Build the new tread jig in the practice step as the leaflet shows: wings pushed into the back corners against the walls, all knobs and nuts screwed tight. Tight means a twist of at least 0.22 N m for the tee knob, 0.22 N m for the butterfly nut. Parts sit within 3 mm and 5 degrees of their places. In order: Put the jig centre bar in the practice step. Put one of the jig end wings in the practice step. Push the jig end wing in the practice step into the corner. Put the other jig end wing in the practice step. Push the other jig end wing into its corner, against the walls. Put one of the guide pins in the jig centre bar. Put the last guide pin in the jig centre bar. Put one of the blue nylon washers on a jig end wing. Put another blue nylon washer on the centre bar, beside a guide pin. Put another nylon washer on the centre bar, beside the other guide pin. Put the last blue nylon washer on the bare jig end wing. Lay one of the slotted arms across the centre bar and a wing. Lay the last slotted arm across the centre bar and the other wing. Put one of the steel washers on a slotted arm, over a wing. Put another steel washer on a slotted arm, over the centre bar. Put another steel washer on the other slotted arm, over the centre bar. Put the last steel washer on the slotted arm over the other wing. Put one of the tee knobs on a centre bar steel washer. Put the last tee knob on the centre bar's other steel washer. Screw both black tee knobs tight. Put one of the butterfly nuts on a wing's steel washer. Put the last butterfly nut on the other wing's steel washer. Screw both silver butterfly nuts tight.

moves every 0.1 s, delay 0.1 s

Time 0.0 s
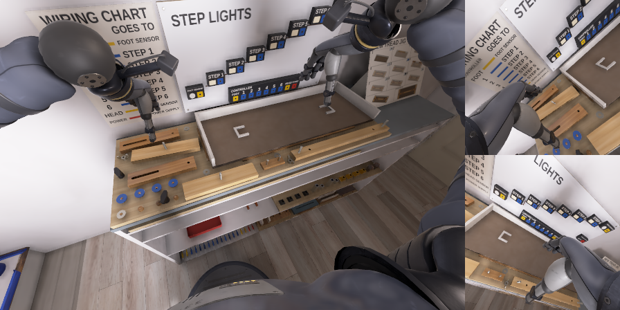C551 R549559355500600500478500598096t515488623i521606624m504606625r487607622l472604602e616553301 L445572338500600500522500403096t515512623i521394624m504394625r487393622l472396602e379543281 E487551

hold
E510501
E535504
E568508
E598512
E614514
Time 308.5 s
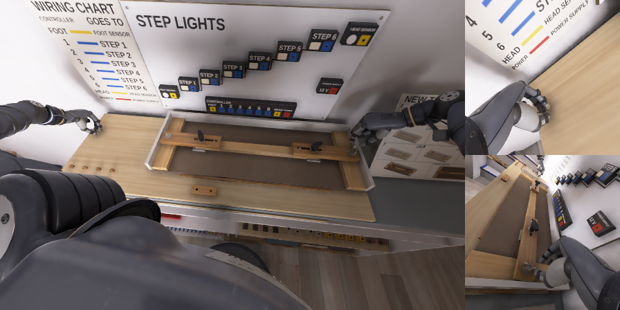C556 R607620347494600499410495544005t515533624i516561625m507544574r490540566l479539560e612566266 L345641380500600500487500401008t516465624i524442625m505442625r490460562l479460556e371558294 E526556

Lr500500497l500500498
hold
Lt500488496r500499497l500500498
hold
L500496500t499492498i499505498m500504499r500499498l500499498
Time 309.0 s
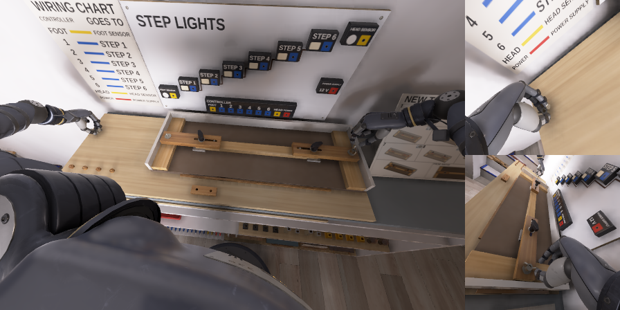C556 R607620347494600499410495544005t515533624i516561625m507544574r490540566l479539560e612566266 L345641381500600500487500401008t516465624i524442625m506442625r490460558l479460553e371558294 E526556

L500489500
L504482498r499499499
L510476497l500499499
L520473495
L533473493t500491497m500505498r500498499
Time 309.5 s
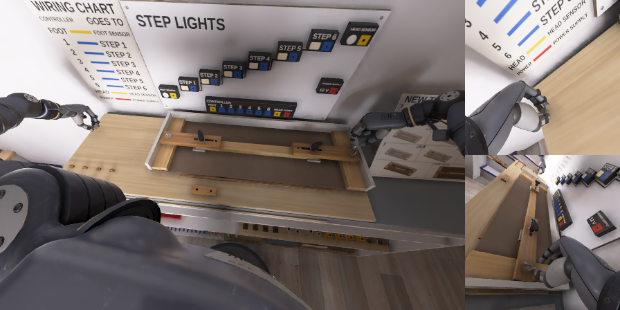C556 R607620347494600499410495544005t515533624i516561625m507544574r490540566l479539560e612566266 L348633380500600500487500401009t515466624i524443625m506442626r490459557l478459551e369556289 E526556

L542476492t500490497
L547481491t500488496i498505498m500506497
L550487491500499499500t500487496i498506498
L551491490
L551493490
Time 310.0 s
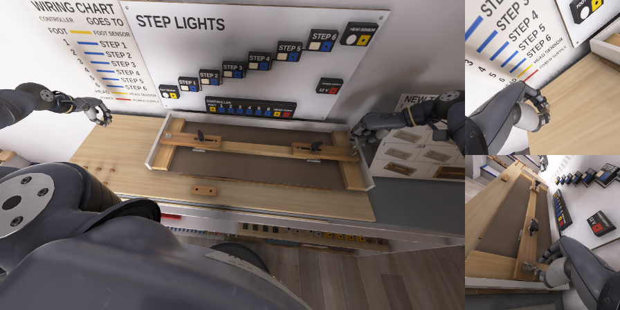C556 R607620347494600499410495544005t515533624i516561625m507544574r490540566l479539560e612566266 L372623375500600500488500401008t515465624i524442625m506442625r490457556l478458551e366550277 E526556

L551494490i499507498
L552496490e500499500
L552498489e500503502
L551499490500499500500e500504505
L551499490
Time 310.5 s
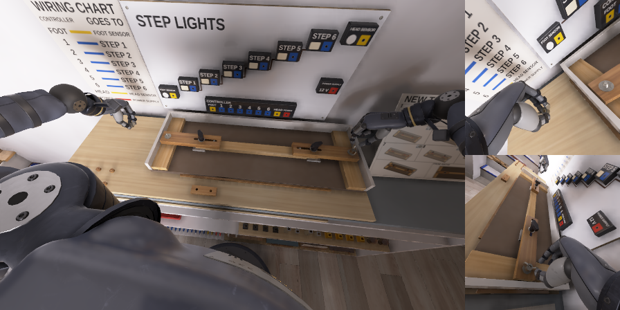C556 R607620347494600499410495544005t515533624i516561625m507544574r490540566l479539560e612566266 L400621370500600500488500401008t515465624i524442625m506442625r490457556l478458551e366547275 E526556

L550500490
L549500490
L544500491
L535500493
L525500495
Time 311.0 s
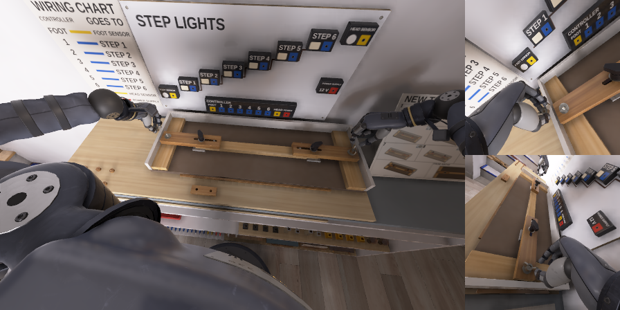C556 R607620347494600499410495544005t515533624i516561625m507544574r490540566l479539560e612566266 L425620365500600500489500401008t515465624i524442625m506442625r490457556l478458551e367549284 E526556

L517502496t500490497i498506498
L510502498t499492498i499505498m500504498
L504501499
hold
Lt500491497
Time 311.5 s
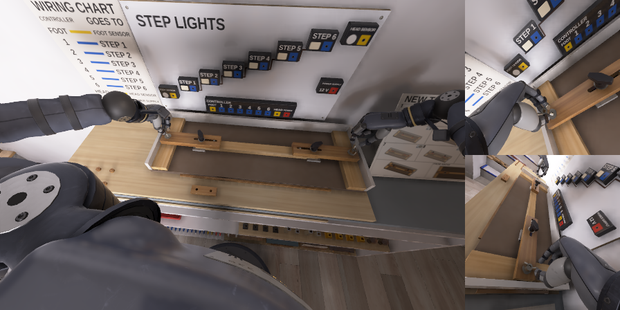C556 R607620347494600499410495544005t515533624i516561625m507544574r490540566l479539560e612566266 L432621363500600500489500401009t514466624i524443625m506442625r490457556l478458551e369549289 E526556

hold
L500502500500499500500
L501504499499499501500
L501505499499500502500
L501505500
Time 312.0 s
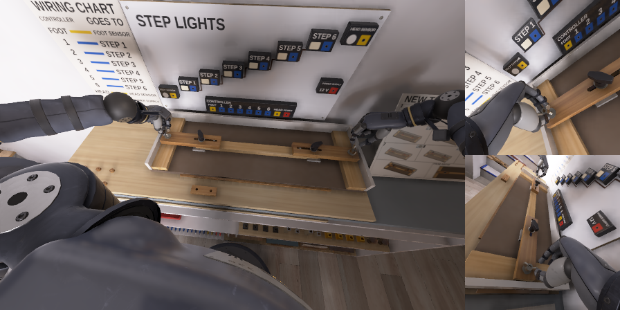C556 R607620347494600499410495544005t515533624i516561625m507544574r490540566l479539560e612566266 L432622363499600499489499401008t514466624i524443625m506442625r490457556l478458551e369549290 E526556

L501504500
L500504500
L500503499
L500502499
hold
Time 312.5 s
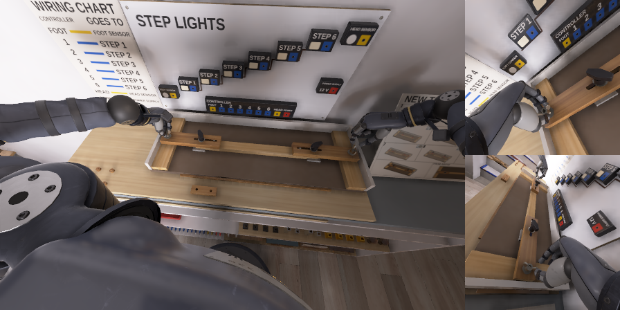C556 R607620347494600499410495544005t515533624i516561625m507544574r490540566l479539560e612566266 L432624363498600499489499401008t514466624i524443625m506442625r490457556l478458551e370550291 E526556

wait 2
L500500500
L500502500
L500503500
L500502500
L500501500
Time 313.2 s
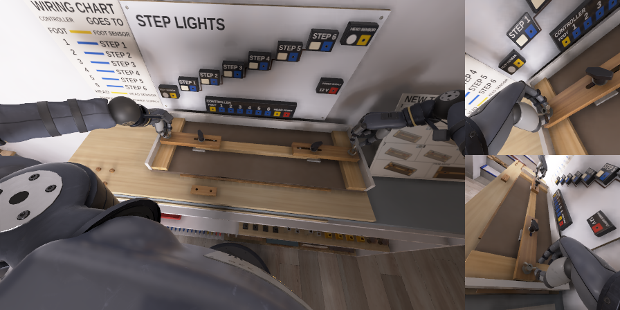C556 R607620347494600499410495544005t515533624i516561625m507544574r490540566l479539560e612566266 L432625363498600499489499401008t514466624i524443625m506442625r490457556l478458551e370550292 E526556

hold
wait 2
Lt501490497
Rt500495502i500507502m499500505
Rt500482503i500520503m499504522
Rt500467501i503534501m498526543
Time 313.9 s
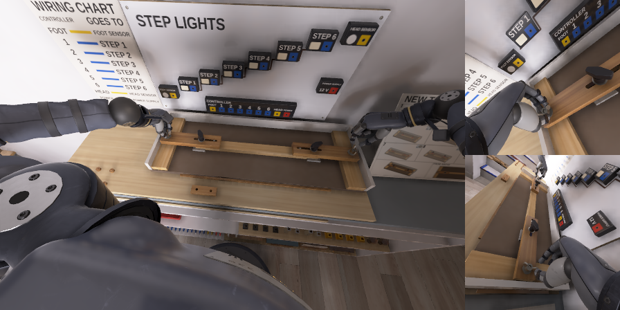C556 R607620347494600499410495544006t515532624i516562626m506544575r490540566l479539560e612566266 L432626363498600499489499401009t515466624i524443625m506442625r490457556l478458551e370550292 E526556

Rt500462498i506532499m499551545
Rt500471496i507526496m499553529
Ri506514497m502540509
Rm502519500
hold
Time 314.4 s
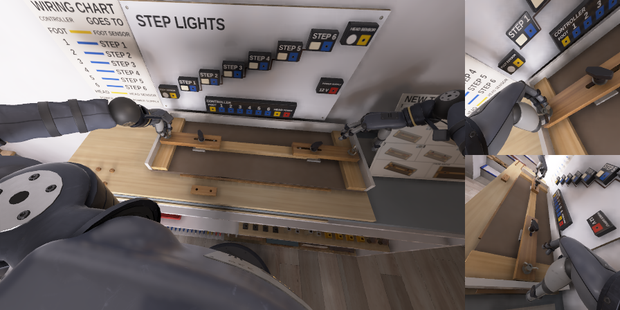C556 R607620347494600499410495544096t515489623i523604625m505598626r490540566l479539560e612566266 L432626363498600499489499401009t515466624i524443625m506442625r490457556l478458551e370550292 E526556

Ri500501500
Lt501489496i498505498m500505497
Lt501487496i498506498m500506497
R500499499t500509501i500497501m500496500
R498496496500497498500t500516501i500488501m500488500
R497494492501494496500t500515501i500486501m500488500
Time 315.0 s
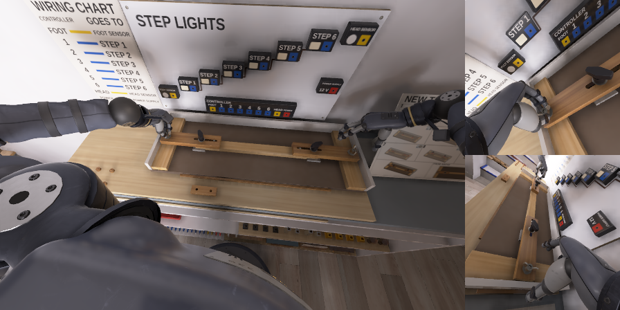C556 R607619347494600499410495543096t515492624i524604625m506604625r490540566l479539560e612566266 L432626363498600499489499401008t515466624i523443625m506442625r490457556l478458551e370550292 E526556

R497497491501494496500t500513500i500488500m500488500
R497501492501496497500t500513500i500490499m500488500e507497493
Rt500515500i500489500m500488500
R500500499500499500500t500515500i500488500m500488500
R500500500t500511500i500487500m500488500
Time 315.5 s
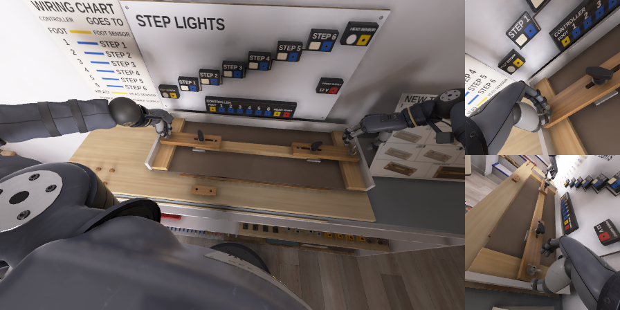C556 R606618344500600500407500536053t515515624i524583625m506584625r490540566l479539560e615564262 L432626363498600499489499401008t515466624i523443625m506442625r490457556l478458551e370550292 E526556

Rt500503500i500488500m500488500
Rt500501500i500495500m500495500
Rt500502500i500496500m500495500
Ri500499500m500499500r500500499
Rt501508499i500496499m500496499r500500497l500500498
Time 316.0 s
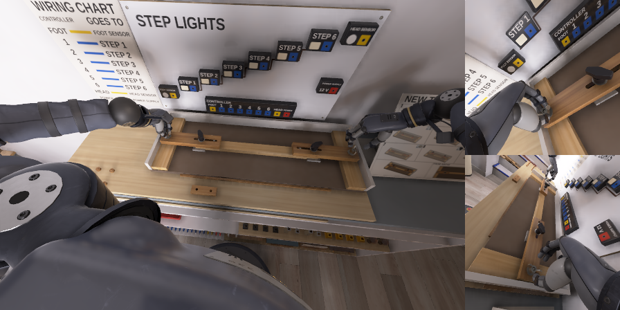C556 R606618344500600500407500536034t515523624i524571625m506571625r490540566l479539560e615564262 L432626363498600499489499401008t515466624i523443625m506442625r490457556l478458551e370550292 E526556

R501504500t501500500i500499500m500499500r499500500l500501500
R502509500t501504499i500497499m500497499l500500499
R502513500t500498500i500500501m500500501r500500502l500500501
R501514500
R500512500
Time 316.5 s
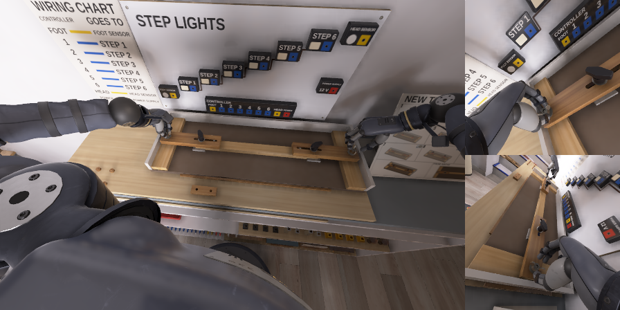C556 R606623344500600500407500536027t516526624i524568625m506569625r490540566l479539559e614566263 L432626363498600499489499401008t515466624i523443625m506442625r490457556l478458551e370550292 E526556

R499508500t500500501i500498500m500498500
R500504500t500503501i500493500m500494500
R500502500t500504500
R500501500t500506500i500493500m500494500
Rt500505500i500493500m500494500
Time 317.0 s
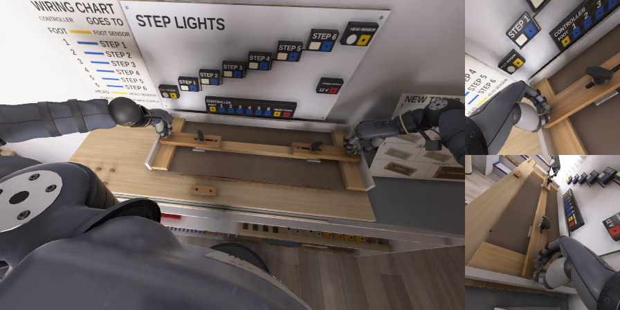C556 R606626344500600500407500536020t515528625i524563626m506564626r490540566l479539559e613568263 L432626363498600499489499401008t515466624i523443625m506442625r490457556l478458551e370550292 E526556

Rt500504500i500493500m500494500
Rt499505500i500497500m500494500
Rt499503500m500494500
Rt500501500i499499499m500494500
Rt500505498i499493498m500498498
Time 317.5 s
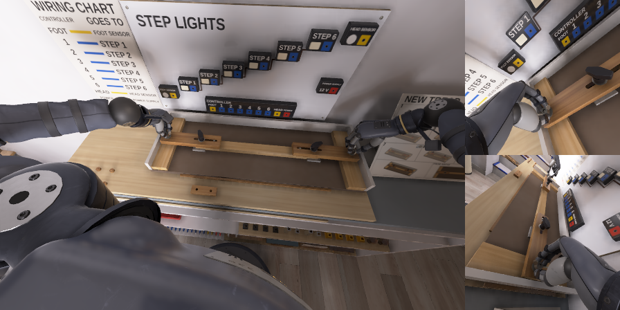C556 R606626344500600500407500536010t515532625i524559627m506556626r490540566l479539559e613568263 L432626363498600499489499401008t515466624i523443625m506442625r490457556l478458551e370550292 E526556

Rt501510497i499491497m500497497r500500498l500500498
Rt501514496i498489497m500495497r500500497l501500497
R501500499500511500500t501512497i498491497m500496498 L500499500499511500500
R501500499500527500500t502511497r500500497l501501497 L500500500499525500500
R501500499500536500500i498491497m499496498r500500497e523496465 L500500499499533500500e497487495
R500500499500535500500t504513496m499494497l500500498 L500499499500533499500t500486495m500504498
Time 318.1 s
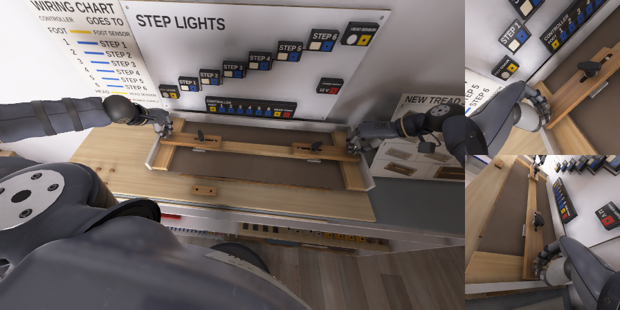C556 R607626344500600500419500558008t513534624i525557626m507556625r490540563l479540556e617569258 L432626363498600499466498406008t516466624i523442625m506443625r490457556l478458551e369549290 E526556

R500500500500532500500t504514496i498490497r500500497l500500498 L500500500500530499500e502488502
R500500500500531500500t504515495i497490496m500493497l500500498 L500500500500528500500
R500500500501530500500r500501497l500501498 L500500500500528500500t499488496
R500500500501531500500t505515495l500501498 L500500500499530499500
R500500500500533500500m499495497r500501498 L500500500499531499500t498490497m501503499
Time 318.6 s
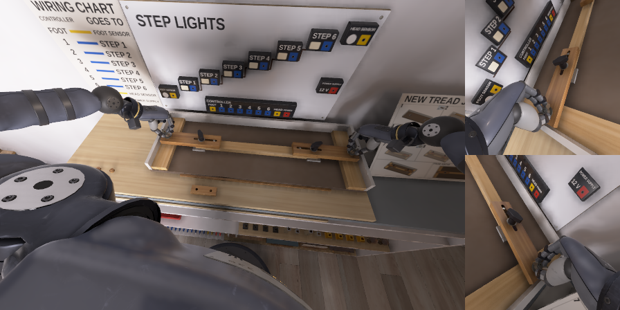C556 R607626344500600500465500594007t513534624i524557626m506555625r490541558l479540553e624564246 L431626363498600499422498438008t516465624i523442625m506443625r490457556l478458551e370544291 E526556

R499500500500534500500e501506495 L500500500500533499500t498488496m500504499
R499500500500538500500t505514496i498490497m499496498r499501498l500501499e497523496 L501500500500536500500
R499500500500542500500t505516495m500495498e492531502 L501500500499539500500t498487495i499508497
R499500501500546500500r499501499 L500500501499543500500m500504498
R500500501500551500500r500502499 L500500501499547500500
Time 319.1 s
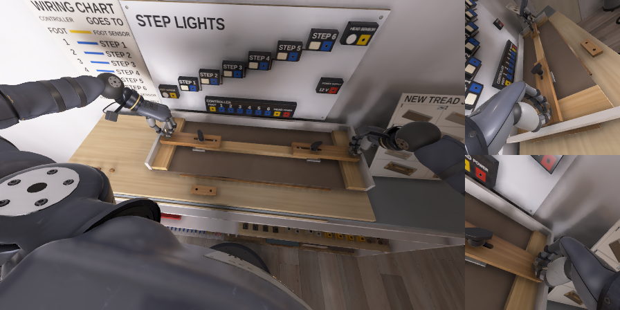C556 R606626344500600500533500594008t514534624i524557626m506555625r490542556l478542551e624570243 L431626363498600499400498499008t515465624i524442625m506443625r490457556l478458551e373550300 E526556

R499500501500554500500i498490496 L500500501499550500500t499487496
R499501501500555500500 L500500500499551500500
R500500501499555500500e471505544 L500500500499539500500t499494498i499504499m500502499
R500500501499555500500 L500499500500517499500t500500499i500501500m500501500
R500500500499555500500 L499499500501496499500t500501500i500498500m500498500
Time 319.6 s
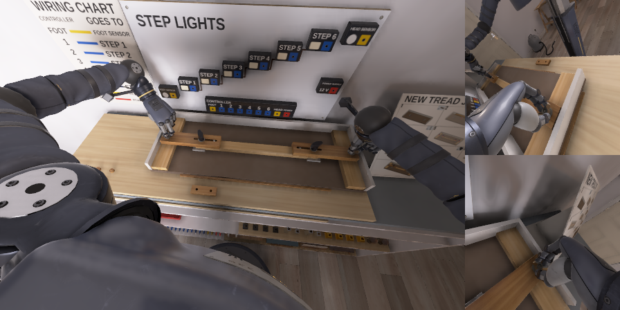C556 R607626344499600501597500524007t513533624i524556626m506554625r490543556l478542551e613576259 L431626363499600499429500570009t515466624i524442625m506442625r490457556l478458551e384557316 E526556

R500500500499555500500t508517495e460502541 L499499500501481500500t500503500i500497500m500497500
R500500500499542500500t504508498i499496499m500498499 L500500500500468501500t500503500i500496500m500496500
R500499500t499500500i500499500m500499500 L500500500500456500500t500508500i500491500m500491500r500501502l500501501
R500499500499496500500t500498500i500501500m500501500 L500500499500450500500t500515501i500485500m500483500r500503503l501503503
R500499500499480500500t500497500i500503500m500502500 L500499499500448500500t500512501m500486500r500501505l501502505
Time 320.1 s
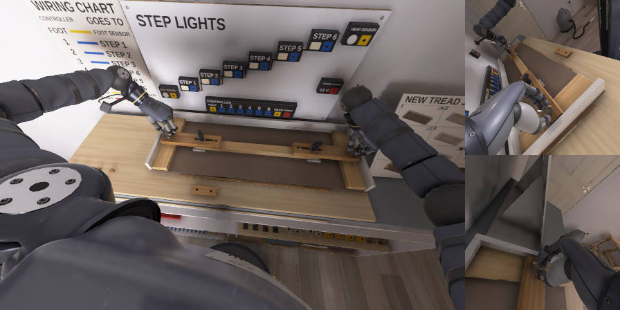C556 R607626344501600501591500460010t512532625i525556626m506555626r490543556l478542551e599577275 L431626364500600500403500524022t515472624i524435625m506435625r490458557l478459551e378553308 E526556

R500500500499471501500t501497500i500504500m500504500 L501499499500451499500m500492500r500501503
R500501500499466501500t501493499i500510499m500510499r500499502l500499501 L500500499501457499500t500503500r500499505l500500502
R500501500499464501500t502487499i499516499m500518499r500496504l501497503e525496475 L500501500500461500500r500501505l500500502
R500500499500468500500t502488500i499516500m500517500r500499505l500499504 L500500500500466500500r500501505
R500500499500473500500t502493500r500499503l500499503 L501499499501472500500
